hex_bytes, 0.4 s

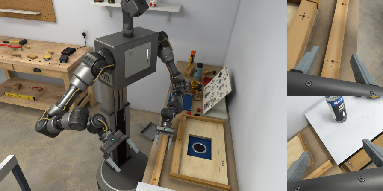R -53 758 608, 68 57 -46, -63 13 -77, 110. L 141 993 896, -18 71 -68, -97 0 25, 66. Base. Camera 1064, 1 56 83, 100 -2 0

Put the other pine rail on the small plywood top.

8008008008008008000006C180E94D800800800659800800800
